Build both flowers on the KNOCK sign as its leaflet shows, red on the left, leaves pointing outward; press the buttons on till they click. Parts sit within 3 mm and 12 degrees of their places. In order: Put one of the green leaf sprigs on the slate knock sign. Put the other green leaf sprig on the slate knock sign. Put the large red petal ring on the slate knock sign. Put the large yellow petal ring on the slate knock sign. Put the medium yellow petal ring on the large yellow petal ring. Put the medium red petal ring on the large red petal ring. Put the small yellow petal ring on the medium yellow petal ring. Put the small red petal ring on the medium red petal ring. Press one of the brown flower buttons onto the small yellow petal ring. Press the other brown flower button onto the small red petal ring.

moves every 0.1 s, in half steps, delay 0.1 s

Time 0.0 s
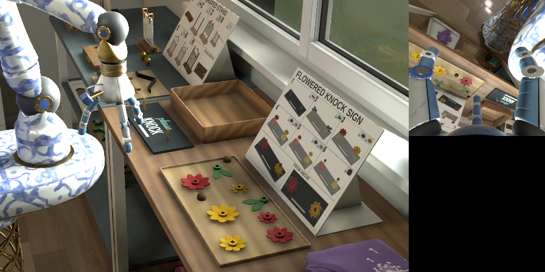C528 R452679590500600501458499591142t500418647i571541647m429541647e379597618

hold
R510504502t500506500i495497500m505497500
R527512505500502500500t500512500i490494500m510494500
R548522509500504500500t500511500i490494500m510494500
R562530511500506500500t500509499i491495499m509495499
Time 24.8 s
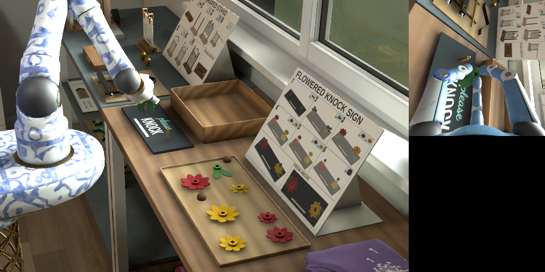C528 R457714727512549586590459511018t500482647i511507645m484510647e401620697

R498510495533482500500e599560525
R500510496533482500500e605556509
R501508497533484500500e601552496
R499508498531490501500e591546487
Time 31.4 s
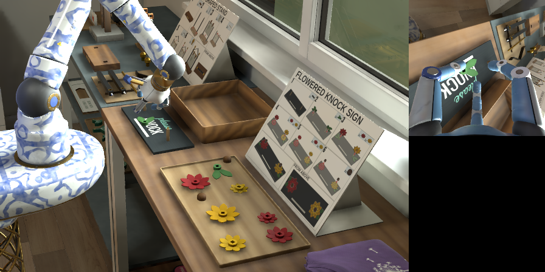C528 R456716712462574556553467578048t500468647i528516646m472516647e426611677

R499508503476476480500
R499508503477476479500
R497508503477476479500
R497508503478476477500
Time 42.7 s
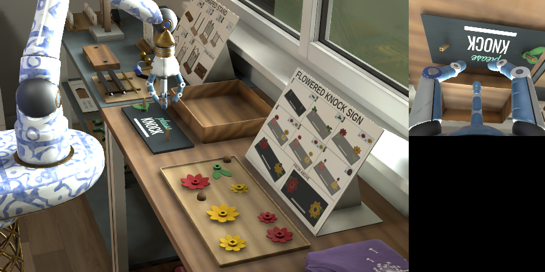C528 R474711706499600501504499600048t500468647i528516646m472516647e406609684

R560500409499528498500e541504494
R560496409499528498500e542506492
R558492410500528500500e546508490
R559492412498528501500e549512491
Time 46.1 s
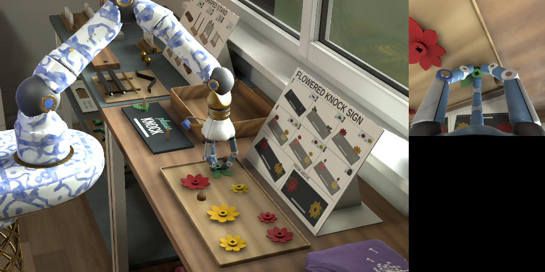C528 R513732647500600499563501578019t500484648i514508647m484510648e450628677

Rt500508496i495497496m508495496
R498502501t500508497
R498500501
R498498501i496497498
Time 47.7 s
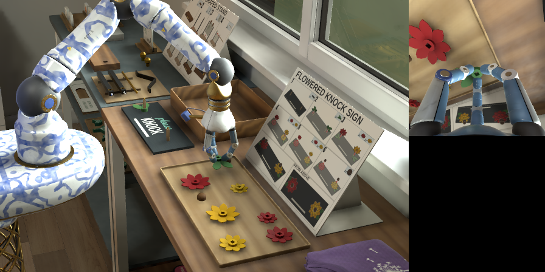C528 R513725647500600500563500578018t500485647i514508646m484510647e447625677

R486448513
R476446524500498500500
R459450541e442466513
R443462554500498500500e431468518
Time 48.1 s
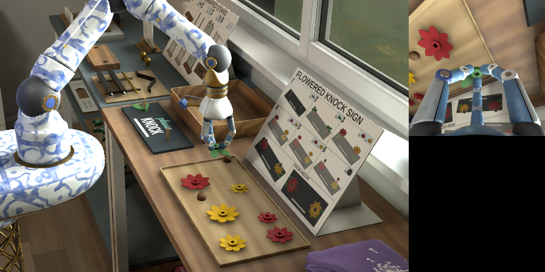C528 R510715650500600500562500578017t500485647i514508646m484510648e441619677

R435476565501496502500e427468518
R431486571501496502500e427472513
R432496573499496503500e431478514
R436504571e438484513
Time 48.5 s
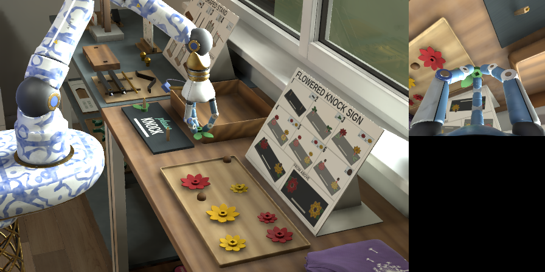C528 R497710663500600500561499579017t500485647i514508646m484510648e425612680

R437516570501496502500e443490515
R438524568
R444526561500498500500
R452524550500498500500
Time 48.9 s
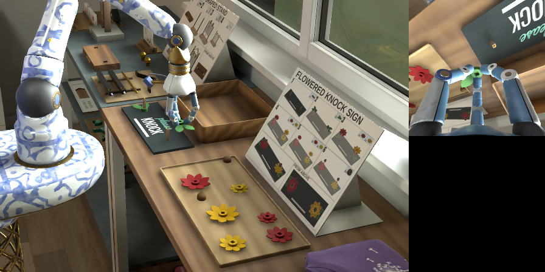C528 R483713678500600500559500581017t500485647i514508646m484510648e413610683

R466520537501498502500
R478516523501498502500
R490510511
hold
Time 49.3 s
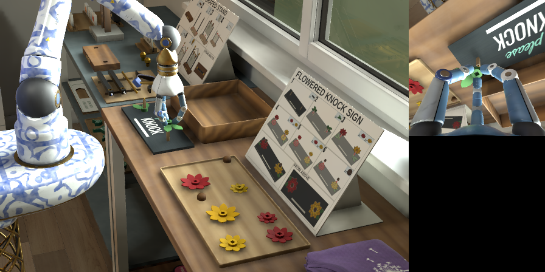C528 R476717686500600500558500582017t500485647i514508646m484510648e408610685

Rt500506498m507492496
hold
R500500500
R500504500
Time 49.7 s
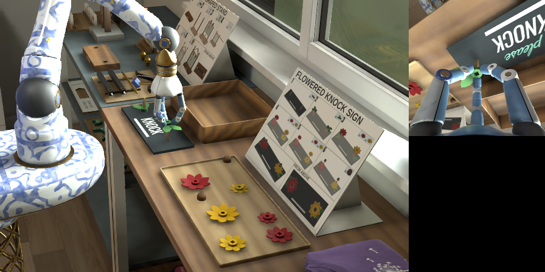C528 R475718686500600500557500582017t500484647i513508646m484510648e408610685

R500508500
R500512500
R502514499
R502514499e505508511
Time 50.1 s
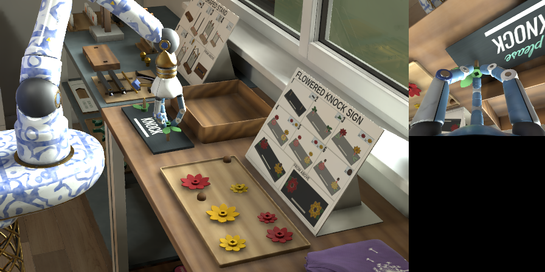C528 R475719686500600500557500582017t500484647i513508646m484509648e408611685

R500516500e505510511
R498520501e509510509
R500526500e511510510
R500526500e513510509
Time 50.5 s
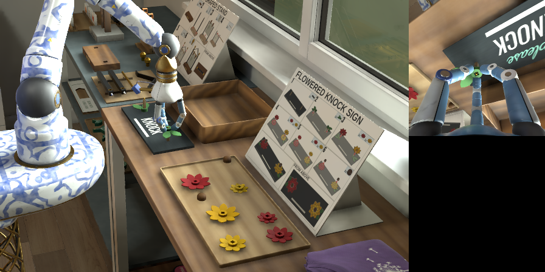C528 R475723686500600500557500582017t500484647i513508646m484509648e410613688

R500526500e513510509
R500526500e513512509
R500526500e513512509
R500516500e509506505
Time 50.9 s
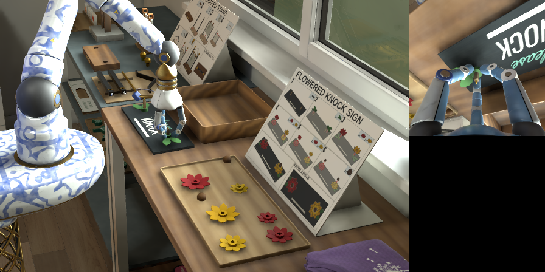C528 R475729686500600500557501582017t500484647i513508646m484509648e413615690

Re503502501
hold
hold
Rt500505498i497498499m506495497
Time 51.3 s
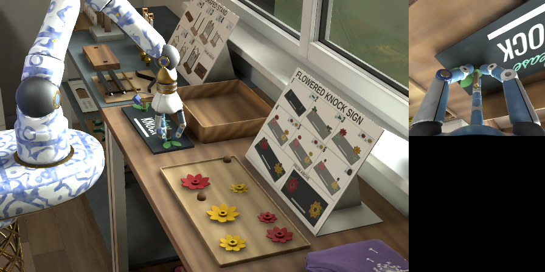C528 R475731686500600500557500582017t500484648i513508646m484509648e413616690

Rt500502499i499499499m502498499
Rt500499500i501500500m499500500
Rt500498500i501501500m499501500
Rt500498500i502501500m498501500
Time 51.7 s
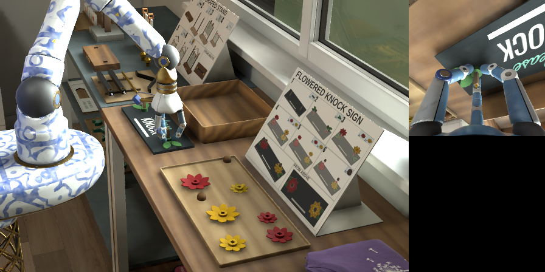C528 R475731686500600500557500582019t500483648i514508647m483510648e413616690

Rt500498500i502501500m498501500
Rt500494500i505503500m495503500
Rt500494499m496502499
Rt500496499
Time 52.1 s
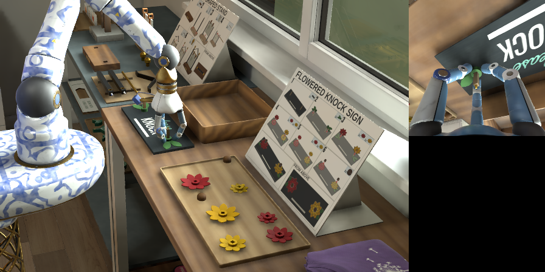C528 R475731686500600500557500582025t500480648i516509647m481511648e413616690

Rt500499499i502501500m500500499
hold
hold
R500480500t500497500i503502500m498501500
R500460500t500492500i508505500m493504500
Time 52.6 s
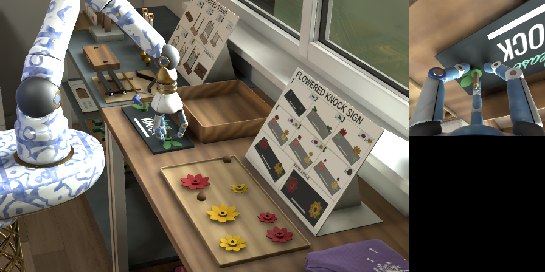C528 R475731686500600500557500582032t500476647i520511647m479512646e413616690

R500446500t500487500i512507500m489507500
R501442497t500484500i515509500m486508500e475478478
R505448487500498500500t500482500i516509500m484509500e484482479
R509460472500496500500t500485500i514508500m486508500e496484477
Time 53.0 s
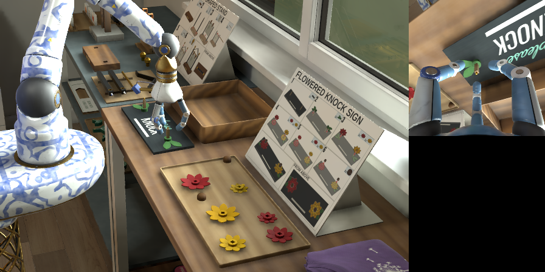C528 R475721686500600500557500582057t500463647i531518647m469518647e409611686

R518470448500496500500e510484474
R523474430498494501500e521484469
R529482414498492501500e532488468
R533490404500492500500e541492470
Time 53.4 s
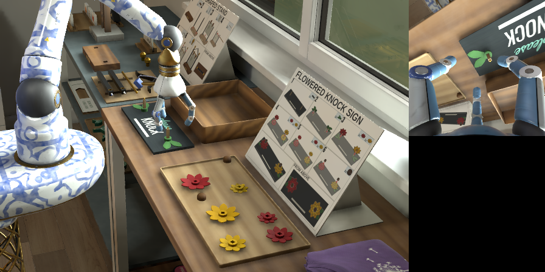C528 R479713676500600500554500584086t500449647i544526647m456525647e410607680

R535500398500490500500e549498473
R538506399498490501500
R538510399497492499500
R536514400499492498500
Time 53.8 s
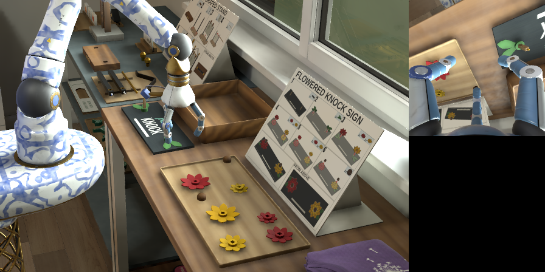C528 R486713656499600501548500587087t500449647i545526647m455526647e420607674

R533522404499492498500e564518476
R530534412498492501500e566526481
R526538427498492501500e562526481
R521536440499494498500e552522479
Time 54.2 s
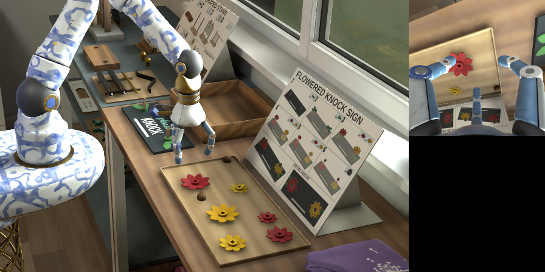C528 R493718636499600501543500590087t500449647i545526647m455526647e434610668

R516530458
R509524472499498498500
R504514485
hold
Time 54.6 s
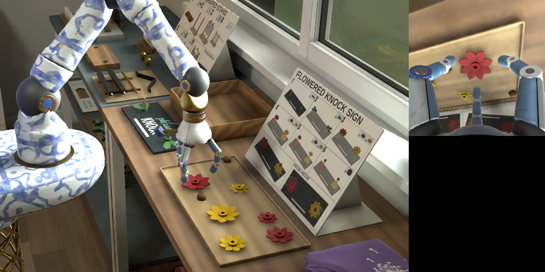C528 R497725626500600500540500592087t500449647i545526647m455526647e444614664

hold
hold
R501508502
R499518503
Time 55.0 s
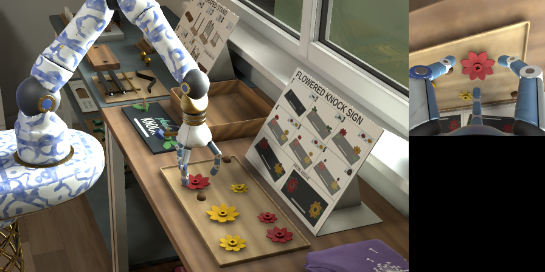C528 R497725625500600500540500592087t500448647i545526647m455526647e444615664

R499522503
R500520500
R500514500
R500510500
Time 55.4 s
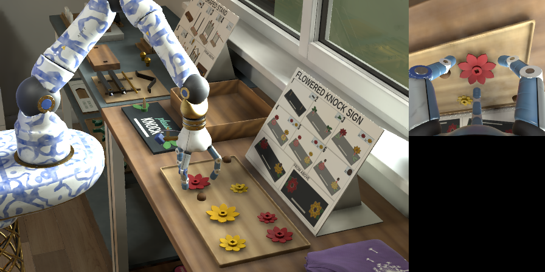C528 R497729625500600500540500592087t500448647i545526647m455526647e446616664

hold
hold
hold
Rt500506500i495497500m505497500
R500500500t500511500i490494500m510494500
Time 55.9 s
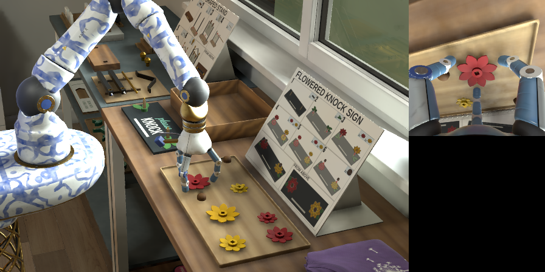C528 R497731625500600500540500592087t500448647i545526647m455526647e447617664

Rt500512500i490494500m510494500
Rt500512500i490494500m510494500
Rt500512500i489494500m511494500
Rt500502499i497498499m503499499
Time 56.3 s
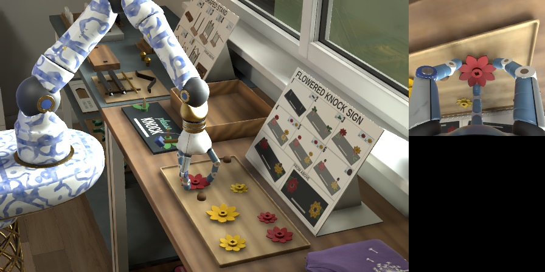C528 R497731625500600500540500592064t500461647i535520647m465520647e447617664

Rt500502498i496498498m506496498
Rt500500499
R500498500
R500482500
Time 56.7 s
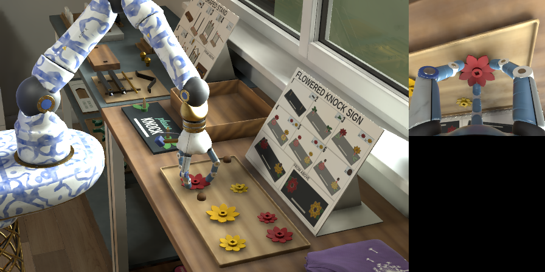C528 R497731625500600500540500592058t500465646i532517646m466519647e447617664

R498466505
R490458522e467482515
R483458541
R476456564498502501500
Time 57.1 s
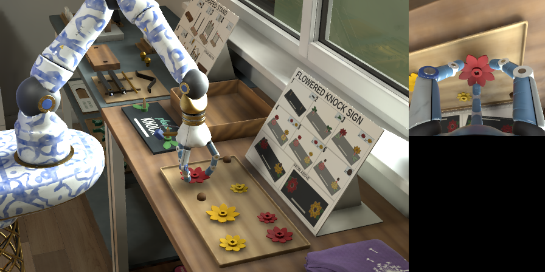C528 R496725627500600500540500592058t500465646i532516646m466519647e442614665

R469454578
R463454592e423472524
R461460597501502502500e422476522
R460470601501504502500e428482520
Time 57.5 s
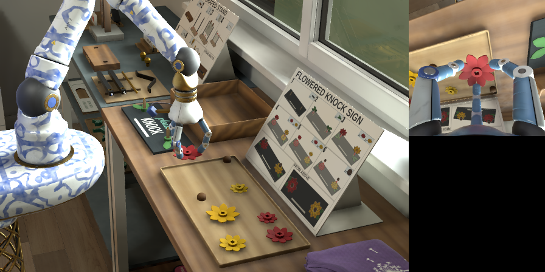C528 R490715643500600499541500591058t500465646i532516646m466519647e427607670

R459480604e436488518
R458490605501502502500e444494521
R458496605e449500523
R458500607502502499500e453504523
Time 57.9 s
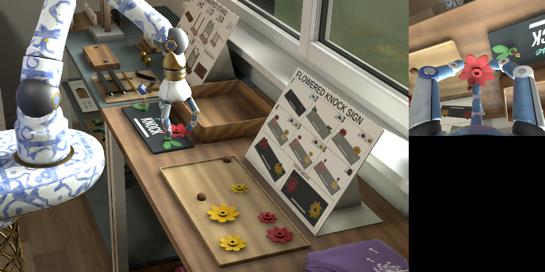C528 R481711665500600499543501590058t500465646i532516646m466519647e413605674

R458502607502504499500e457508526
R458500605e460510527
R459498604501502502500e462514528
R458496605501502502500e464516527
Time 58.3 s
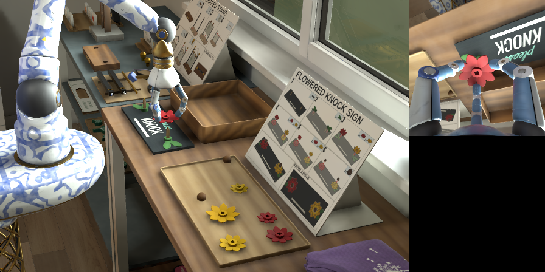C528 R472711687500600499545501589058t500465646i532516646m466519647e403606680

R458494607503502501500e464518527
R458494605503502501500e467520528
R459498604503502501500e471524533
R459508604503502501500
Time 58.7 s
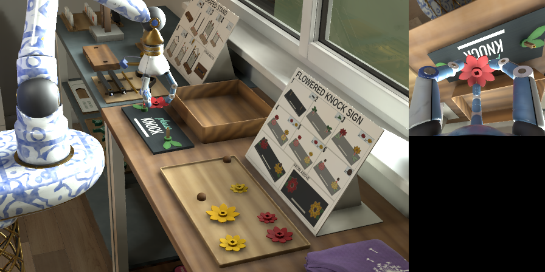C528 R463709709500600499546501589058t500465646i532516646m466519647e395610686

R460516600502502499500
R464522589502502499500
R470522573
R480522553503502501500e493528527
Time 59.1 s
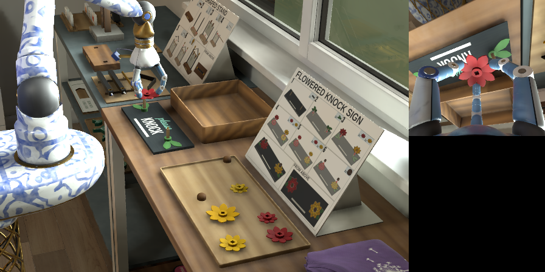C528 R455712730500600499548501588058t500465646i532516646m466519647e390617694

R489518534
R494510516
hold
R500500500
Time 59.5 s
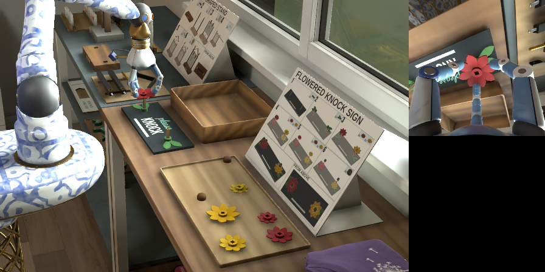C528 R452716739500600500549500587058t500465646i532516646m466519647e389621699

hold
hold
R504506500498500501500
R505512502497498503500
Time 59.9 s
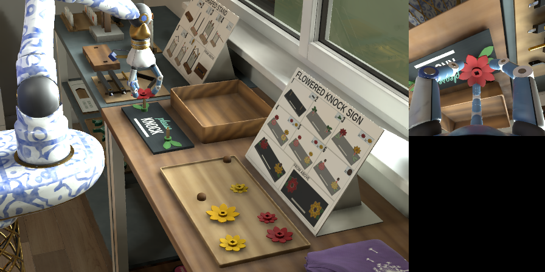C528 R452716739500600500549500587058t500465646i532516646m466519647e389621698

R503514503
R500512500
R500514500
R502518499
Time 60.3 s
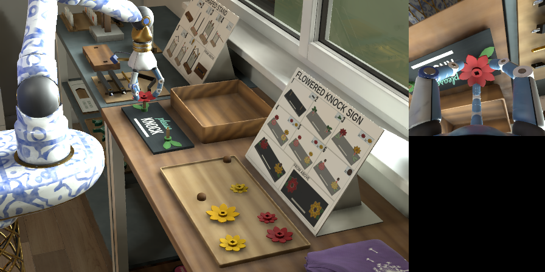C528 R452719739498600499548502588058t500465646i532516646m466519647e391623700

R502522499
R500526500m506498499
R500528500
R500528500
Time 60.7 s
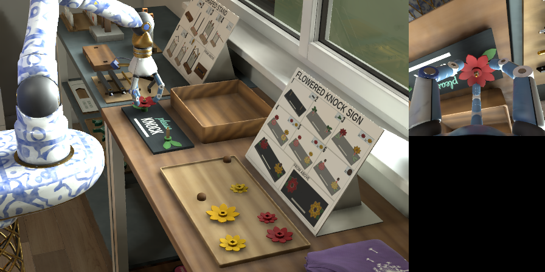C528 R452724739498600499548502588057t500464646i531516646m466519646e392625702

R500518500
hold
hold
Rt500500499i498501500m504498499
Rt500495501i503504501m499501500
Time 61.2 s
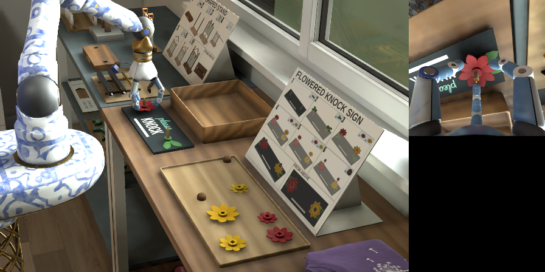C528 R453727739499600499548502588057t500464646i532516646m466519646e392626703

Rt500489501i509507501m494505500
Rt500487501i511508501m492506500
Rt500490500i509506500m492506500
Rt500496500i504503500m496503500
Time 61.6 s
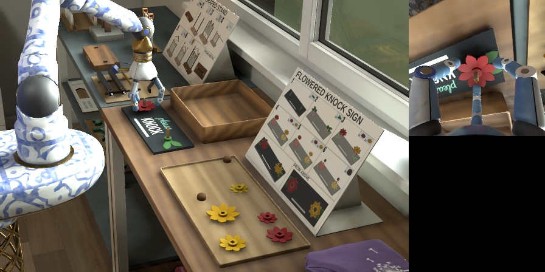C528 R452727739499600499548502588073t500455647i538522647m462522646e392626703

Rm498501500
hold
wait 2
R500478500t500497500i503502500m497501500e492496497
R501458497
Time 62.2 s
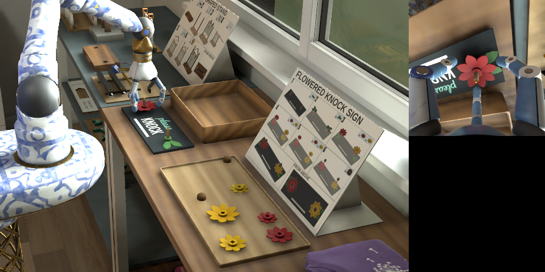C528 R453727739499600499548502588082t500451647i542524647m458525646e392626703

R501452493
R506454484500502500500
R515460465500504500500
R524468441498506501500
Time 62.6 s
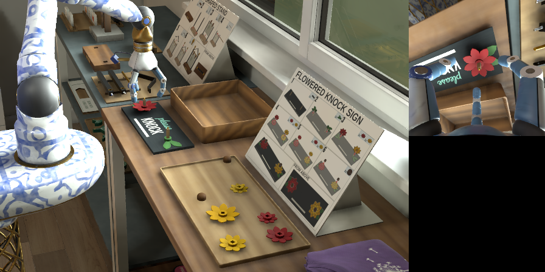C528 R453717737499600499548501587088t500448647i545526647m455526646e391622699

R533472419498508501500e508470470
R538472406499510498500e511470466
R542474400499510498500e517468464
R543478397497510499500e522470466
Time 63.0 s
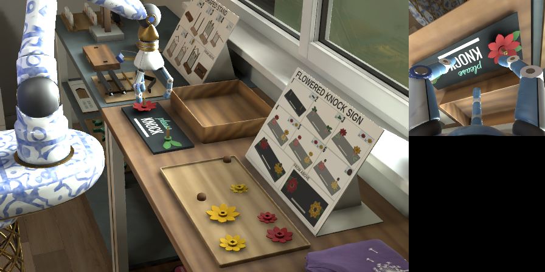C528 R460711719499600500554501584088t500448647i545526647m455526646e393615692

R545486396498510501500e528476470
R545496396498510501500e532482474
R545506396497510499500e537488479
R543512397497508499500e539492484
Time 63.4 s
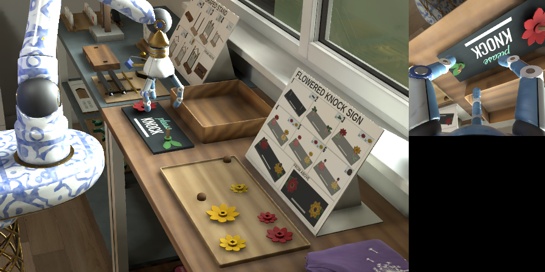C528 R470709697498600500560501580088t500448647i545526647m455526646e399609685

R543514397499508498500e544496486
R543514397499510498500e549498487
R542512395499510498500e550500484
R540508394499510498500e553502482
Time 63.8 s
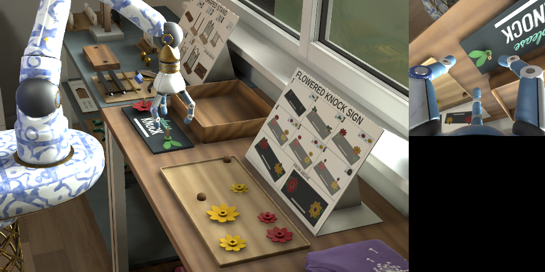C528 R479712676499600500565501576088t500448647i545526647m455526646e408608681

R540506394497510499500
R541506396498510501500
R542508395500510500500
R545510396499510498500e567516478
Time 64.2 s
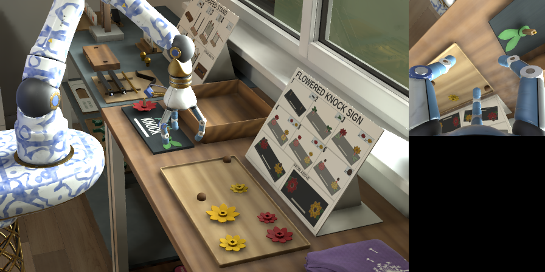C528 R487714653499600500570501571088t500448647i545526647m455526646e421608677

R543512397499510498500e570524479
R544514399499510498500e573526473
R545516396499510498500e574528464
R546516398499510498500e574530460
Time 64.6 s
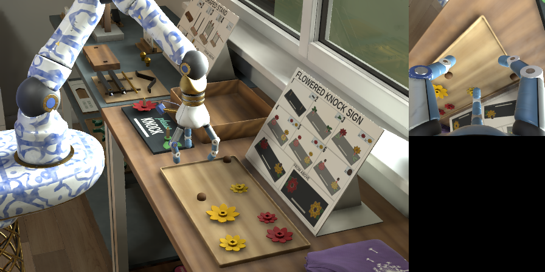C528 R497716631499600500575500566088t500448647i545526647m455526646e436613671

R544518399499508498500e572534454
R544518399499508498500e567538450
R544518399499510498500e565542444
R542518404499510498500e559542440
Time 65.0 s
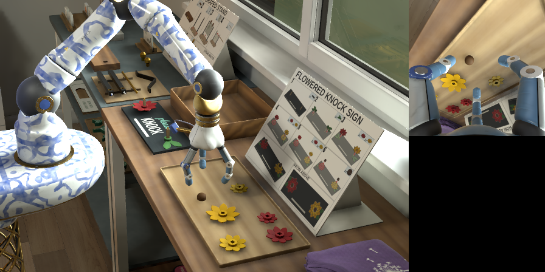C528 R506720610499600500579500561088t500448647i545526647m455526646e452620661

R537518413499508498500e550540445
R532516426499506498500
R524514447499506498500
R517512464
